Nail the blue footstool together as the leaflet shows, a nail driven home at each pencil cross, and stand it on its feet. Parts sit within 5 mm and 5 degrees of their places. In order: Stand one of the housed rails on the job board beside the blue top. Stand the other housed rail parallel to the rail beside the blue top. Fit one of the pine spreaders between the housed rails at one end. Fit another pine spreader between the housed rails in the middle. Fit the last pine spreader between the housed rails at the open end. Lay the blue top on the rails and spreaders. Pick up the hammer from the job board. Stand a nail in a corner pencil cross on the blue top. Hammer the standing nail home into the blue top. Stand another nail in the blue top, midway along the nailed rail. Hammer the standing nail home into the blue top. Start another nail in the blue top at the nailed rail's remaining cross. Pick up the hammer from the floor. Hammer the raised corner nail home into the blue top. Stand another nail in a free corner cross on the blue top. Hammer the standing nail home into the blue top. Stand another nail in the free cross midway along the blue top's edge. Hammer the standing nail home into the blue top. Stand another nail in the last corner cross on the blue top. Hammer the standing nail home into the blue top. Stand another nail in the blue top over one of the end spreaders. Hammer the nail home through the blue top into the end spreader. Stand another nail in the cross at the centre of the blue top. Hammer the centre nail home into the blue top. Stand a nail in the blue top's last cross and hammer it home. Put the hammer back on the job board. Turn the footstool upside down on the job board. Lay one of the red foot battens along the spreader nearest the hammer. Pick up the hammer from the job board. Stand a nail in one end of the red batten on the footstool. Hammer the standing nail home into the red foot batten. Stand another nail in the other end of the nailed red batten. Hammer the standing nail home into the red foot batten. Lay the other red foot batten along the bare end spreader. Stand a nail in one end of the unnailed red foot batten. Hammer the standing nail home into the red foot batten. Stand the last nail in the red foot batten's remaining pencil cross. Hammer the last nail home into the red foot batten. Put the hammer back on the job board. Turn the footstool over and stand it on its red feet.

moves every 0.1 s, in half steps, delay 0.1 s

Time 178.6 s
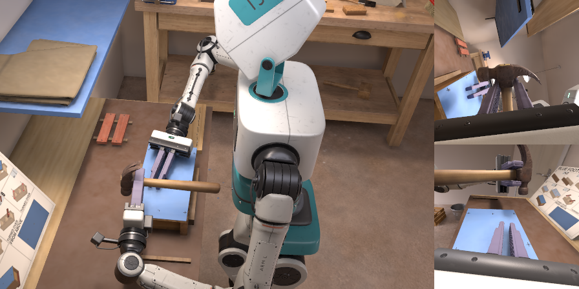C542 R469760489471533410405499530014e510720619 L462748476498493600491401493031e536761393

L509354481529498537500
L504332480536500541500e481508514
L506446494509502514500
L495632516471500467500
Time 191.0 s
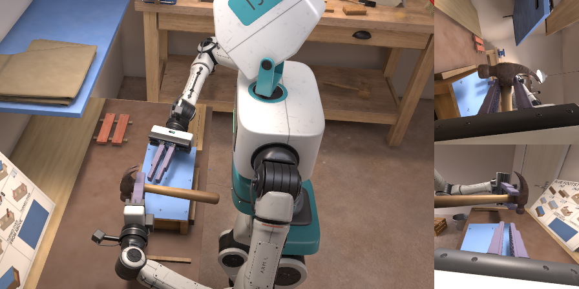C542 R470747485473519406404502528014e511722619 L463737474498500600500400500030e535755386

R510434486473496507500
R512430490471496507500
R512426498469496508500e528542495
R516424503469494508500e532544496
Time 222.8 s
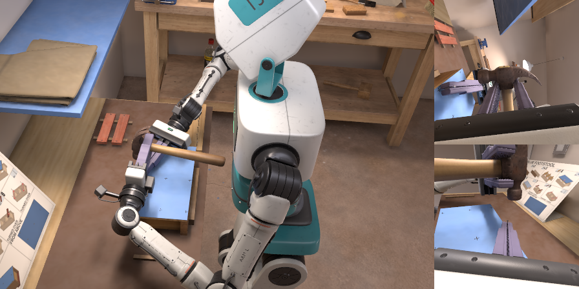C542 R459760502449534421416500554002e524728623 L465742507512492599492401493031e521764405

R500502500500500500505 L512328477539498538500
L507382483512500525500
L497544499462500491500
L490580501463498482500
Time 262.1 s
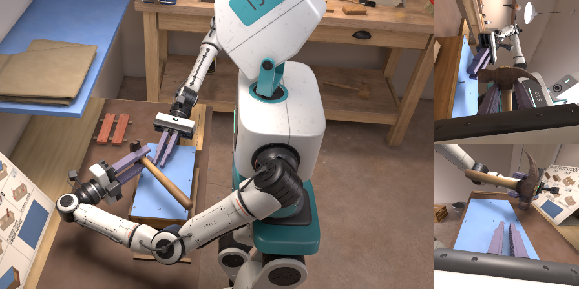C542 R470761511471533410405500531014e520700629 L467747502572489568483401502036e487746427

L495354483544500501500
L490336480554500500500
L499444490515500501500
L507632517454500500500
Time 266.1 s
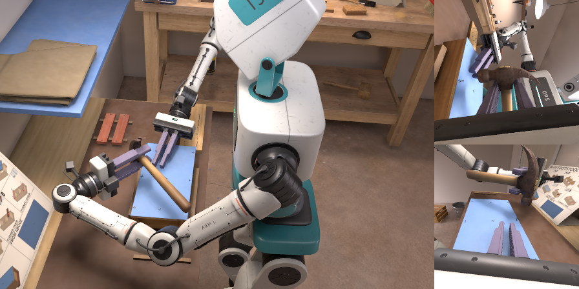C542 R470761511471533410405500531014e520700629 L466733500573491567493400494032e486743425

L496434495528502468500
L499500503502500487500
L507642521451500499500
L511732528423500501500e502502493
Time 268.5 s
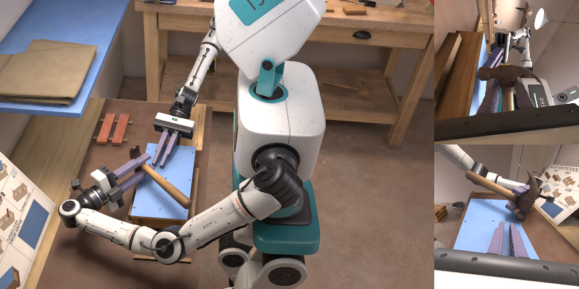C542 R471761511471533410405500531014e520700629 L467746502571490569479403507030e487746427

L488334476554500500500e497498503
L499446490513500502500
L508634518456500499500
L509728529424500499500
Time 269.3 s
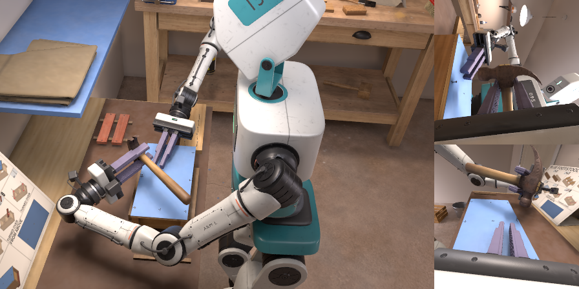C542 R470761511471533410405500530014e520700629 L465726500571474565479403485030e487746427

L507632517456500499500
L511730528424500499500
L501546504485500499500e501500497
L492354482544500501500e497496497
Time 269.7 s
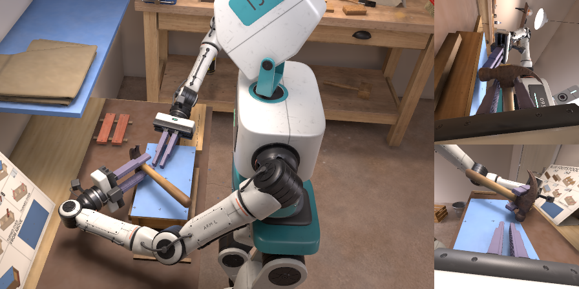C542 R471761511471533410405500531014e520700628 L467746502571490569479402507029e488746427

L489334478554502500500e495496504
L499444492515502501500
L508632518456500499500
L510728526424498499500
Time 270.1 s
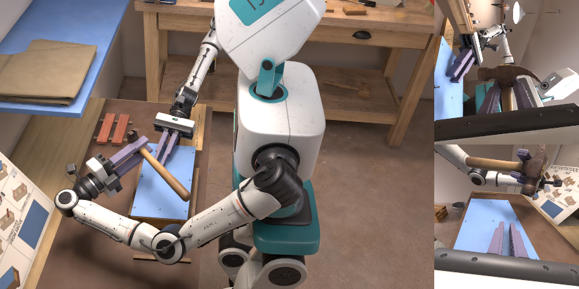C542 R471761511471533410405500531014e520700629 L466738502572484568480402498030e487746427

L501546504485500499500e502500493
L492354482546500500500e497494497
L489334478554500500500
L499446490513502502500
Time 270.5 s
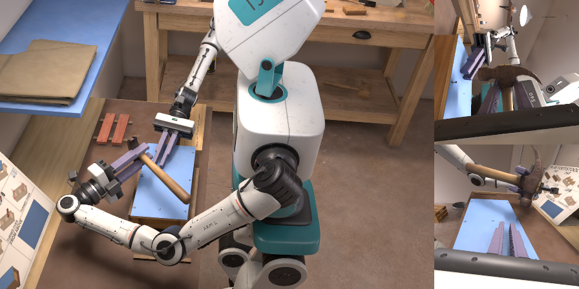C542 R470761511471533410405500531014e520700629 L465726500571474565479403485030e487746427

L507634517454500500500
L509728529424500499500
L501546504487500498500e503502497
L494354481546500500500e499498496
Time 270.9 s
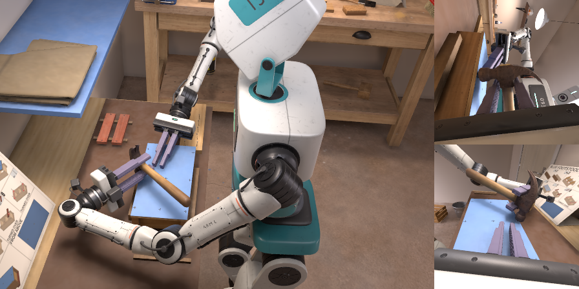C542 R471761511471533410405500531014e520700628 L467746502571490569479402507030e487746427

L489334478554500500500
L499444490515500501500
L507634517456500499500
L511730528422500500500
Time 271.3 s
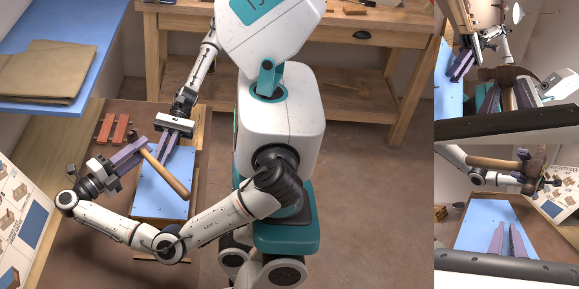C542 R471761511471533410405500531014e520700629 L466738501571484568480402498030e487747427

L504546505485500499500e501500496
L494360481544500505500e496494493
L490380480536502522500e486482490
L499502492491500543500
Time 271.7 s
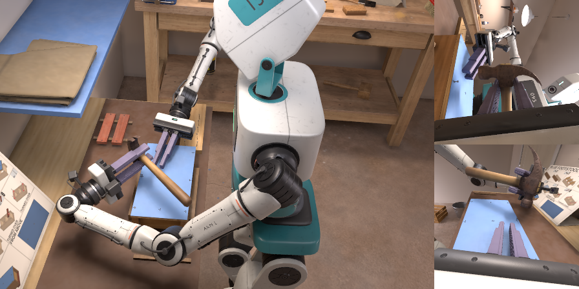C542 R470761511471533410405500530014e520700629 L466731500572484567486401491030e486745426

L502548499479498532500
L497518499491500511500
hold
hold
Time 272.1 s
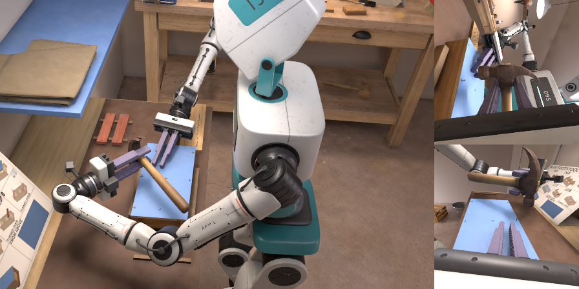C542 R470761511471533410405500531014e520700629 L466737500573500568500400500030e485743424

L500420500536500533500
L500348500571500566500
L503348501584500578500
L501388502584502574500e478470522
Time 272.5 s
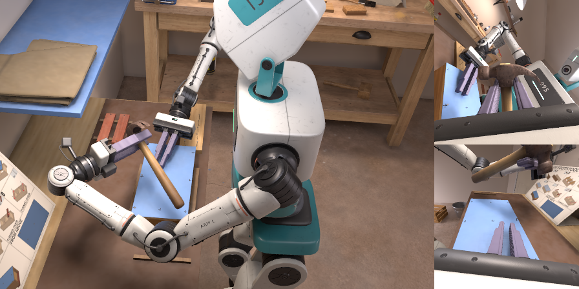C542 R471761511471533410405500531014e520700629 L466714500573501568538416461030e482738426

L497412499584502574500e478468511
L497424499579500569500e483472514
L500454500549500543500
L499484503517500514511
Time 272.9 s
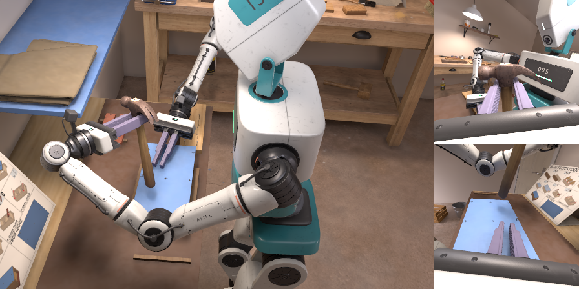C542 R470761511471533410405500531014e520700629 L466698500574500568565472429030e478733429

hold
hold
hold
L500498500500500500460
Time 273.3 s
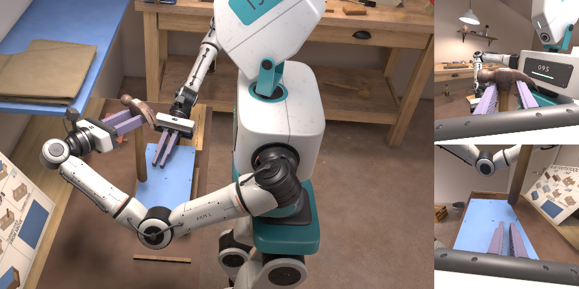C542 R470761511471533410405500531014e520700629 L466698500574500568565473429041e478733430

L500498500500500500460
L500498500500500500460
hold
L500500500500500500461
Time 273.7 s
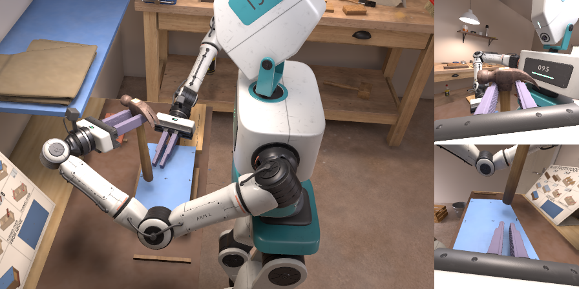C542 R470761511471533410405500531014e520700629 L466698500574500568565473429031e478733430

L498500501
L498504501494500494500
L500530500464500467500
L500562500434498439500
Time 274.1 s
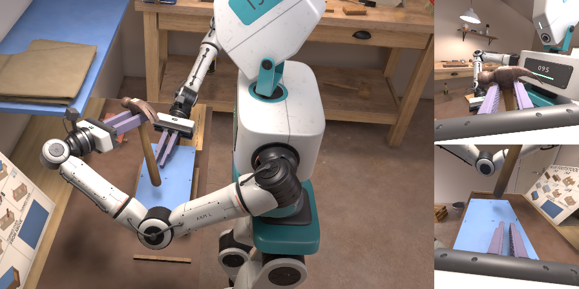C542 R470761511471533410405500531014e520700629 L466701500574500568562458433031e479734428

L498582501419498425500
L497596499417500424500
L498630501417500424500
L500652500423500428500e519526486
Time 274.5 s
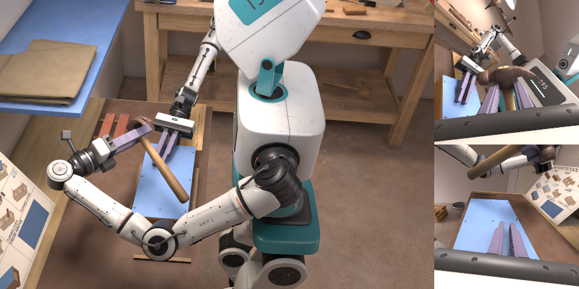C542 R470761511471533410405500531014e520700629 L466724500573500568520404479031e483739423

L501604497453500456500
L499534498483500486500
hold
hold
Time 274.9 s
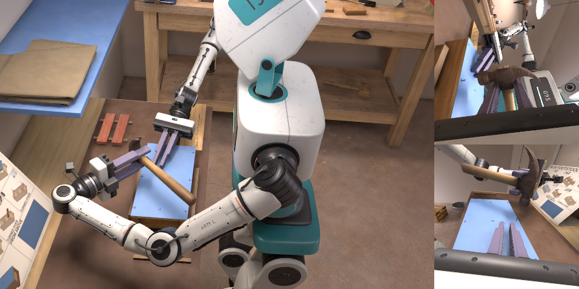C542 R470761511471533410405500531014e520700629 L466737500573500568500400501031e484741422

L502454499532502488500
L501416496559502475500
L501438496544502480500
L501502502506500494500
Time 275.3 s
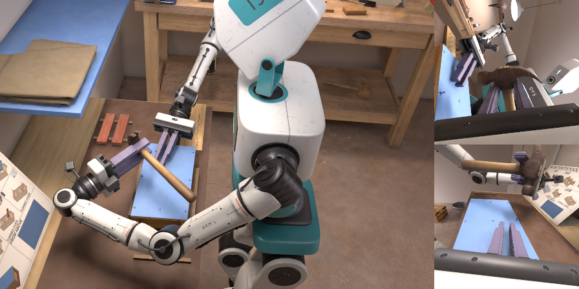C542 R470761511471533410405500531014e520700629 L466726499572473564488404473031e486745427

L507642521453500498500
L513730527422500500500e503504497
L503546503485500499500e502500493
L491354484544498501500e498498494
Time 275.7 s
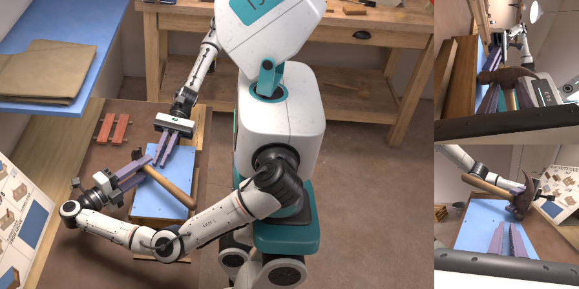C542 R471761511471533410405500531014e520700628 L468747502572489568488401496030e487745427

L486336481554500500500e497498503
L499446490515502501500e496494499
L509634516454500500500e504504492
L510728526422500500500e504504499
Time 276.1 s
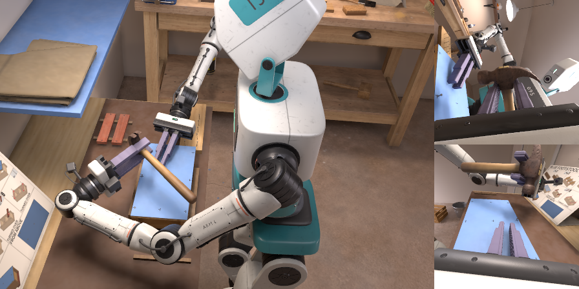C542 R471761511471533410405500531014e520700629 L467739501572483567489401488030e487745426

L501546504485500499500e502502499
L491354484546498500500e499500498
L487334479556500499500
L499444490515502501500
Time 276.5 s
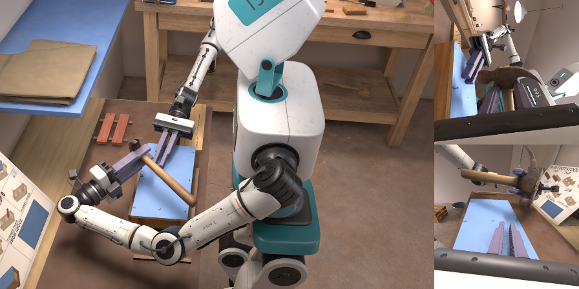C542 R470761511471533410405500530014e520700629 L466727500572474564488404474030e486745427

L507632517454500500500
L510728526422500500500e503502497
L501546504485500499500e501500496
L493354483546498500500e499500496
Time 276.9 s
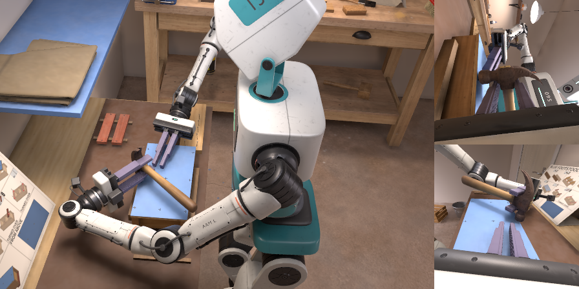C542 R471761511471533410405499531014e520700628 L468747502572489568488401497030e487745427

L488334481554500500500
L499446490515502501500
L507632517454500500500
L510728526422500500500
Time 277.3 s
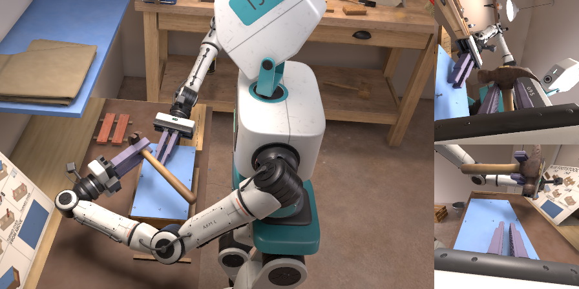C542 R471761511471533410405500531014e520700629 L467739501572484567488401488030e487746427

L501546502487500498500e501500496
L493354483547498502500e498496492
L488334481554500500500e496498499
L499444490513502502500e496494499
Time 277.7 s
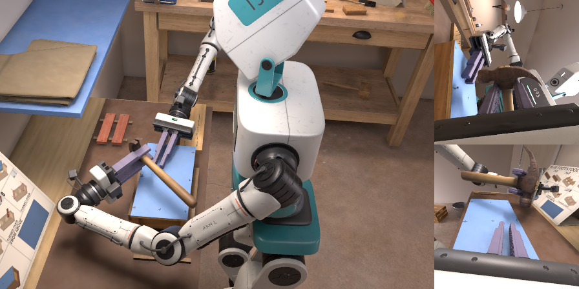C542 R470761511471533410405500530014e520700629 L466727500572474564488404474030e486745427

L507634517454500500500e505504494
L510728526424500499500e506502498
L503546503487500498500e503502497
L493354483546498500500e501500496
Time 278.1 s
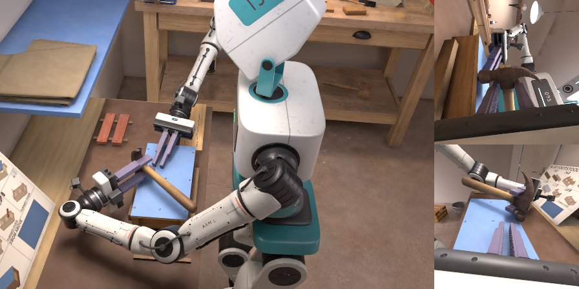C542 R471761511471533410405500531014e520700628 L468747502572489568488401496030e487745427

L488334481554500500500
L497444490513502502500
L507632517454500500500
L510730526424500499500
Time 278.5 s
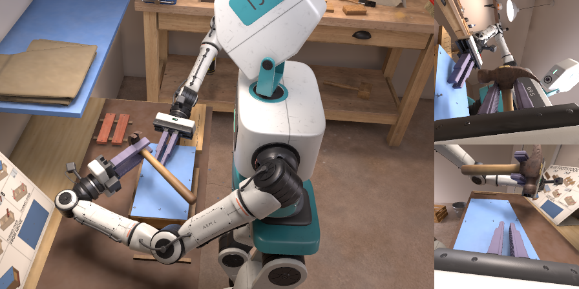C542 R471761511471533410405500531014e520700629 L467739501572484567489401488030e487746427

L503546503487500498500e503502497
L495354483545500503500e498498492
L490336480554500500500e496498499
L497444490515500501500
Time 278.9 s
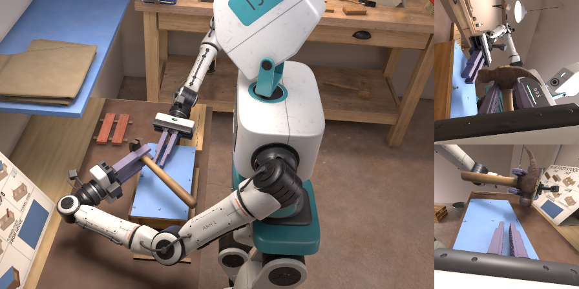C542 R470761511471533410405500530014e520700629 L466727500572474564488404474030e487746427

L507632515454500500500
L510728526422500500500
L501546504487500498500e501502497
L493352483546500500500e498498494
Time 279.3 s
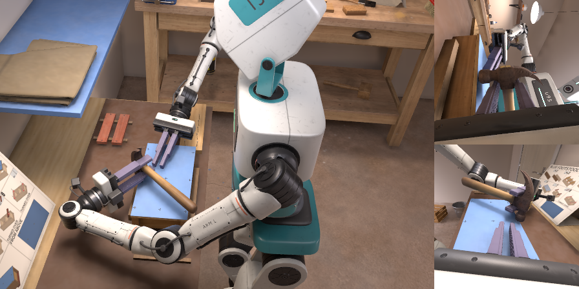C542 R471761511471533410405499531014e520700628 L467747502572489568488401496030e487746427

L488334481554500500500e496498501
L499444492516500503500
L507632517454500500500
L510728526422500500500
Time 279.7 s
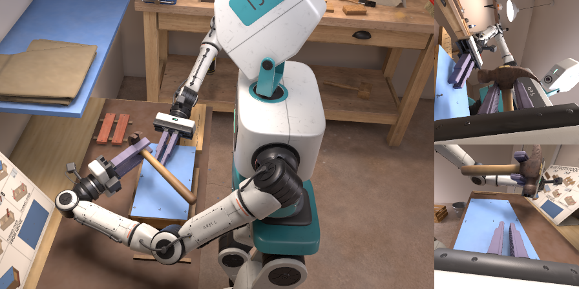C542 R471761511471533410405500531014e521700629 L467739501572484567489401488030e487746427

L501546504487500498500e501500497
L493352483546500500500e498496494
L490334480554500500500
L499444490515500501500
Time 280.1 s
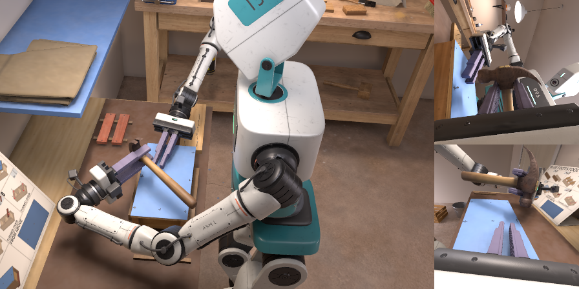C542 R470761511471533410405500530014e520700629 L466727500572474564488404474030e487746427

L507632517454500500500
L510728526422500500500
L501546504487500498500e499498498
L493360483543500503500e495492491
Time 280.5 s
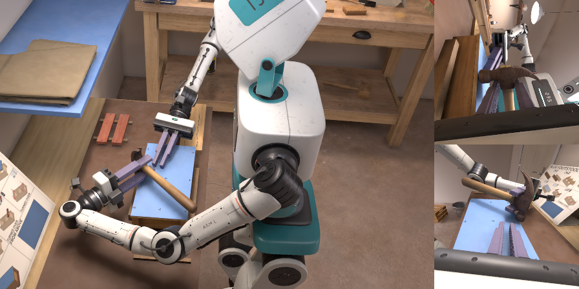C542 R471761511471533410405500531014e520700628 L468747502572489569488401497030e487746427

L489378485525502513500
L496494493469500527500
L499544498462498518500
hold
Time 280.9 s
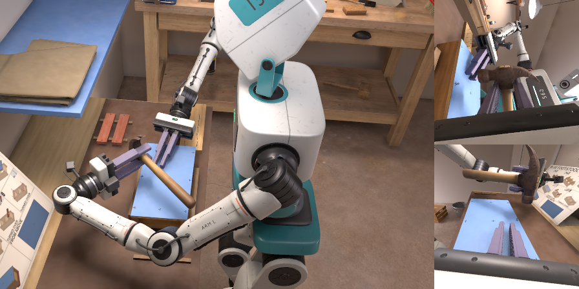C542 R470761511471533410405500530014e520700629 L466737500573500568500400500031e485742422

hold
hold
hold
hold
L499452498524502476500
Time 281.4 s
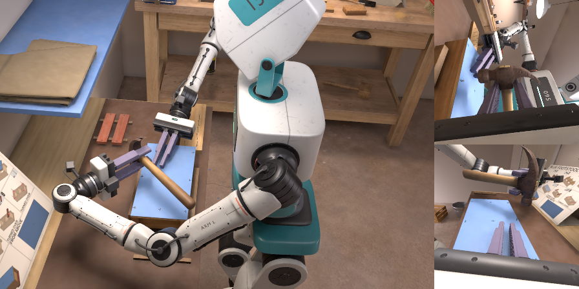C542 R470761511471533410405500531014e520700629 L466737500573500568500400500031e485742422

L498416494542504455500
L496438495531502467500
L499502503503500489500
L507642521453500498500
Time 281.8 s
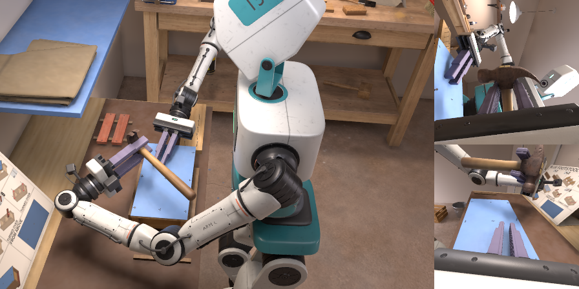C542 R470761511471533410405500531014e520700629 L466726499571471564479404480031e487746426

L513732529422500500500e503502497
L503548503485500499500e502500493
L494356481546500500500e501498496
L487334479554500500500
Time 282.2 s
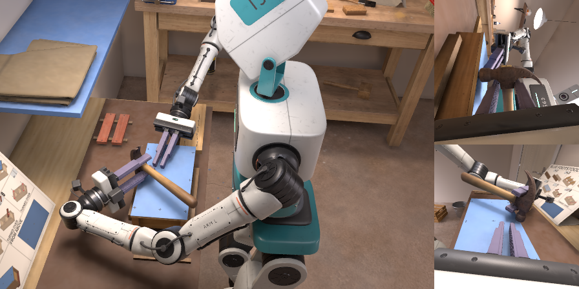C542 R471761511471533410405500530014e520700629 L467743501571482568478402497031e488747426

L499444490513500502500
L507634517454500500500
L511730528424500499500
L501544504487500498500e501502497
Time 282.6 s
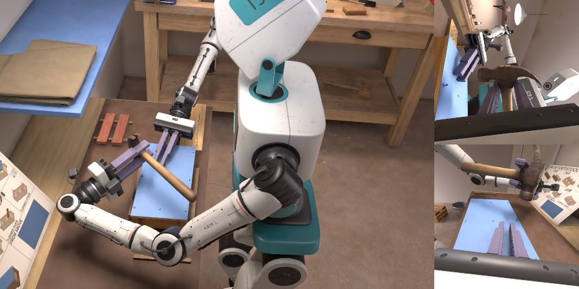C542 R470761511471533410405500531014e520700629 L467746502571487569479402503031e487746427

L495354483546500500500e498498494
L489334478554500498500
L499444490515502501500
L507632517456500499500
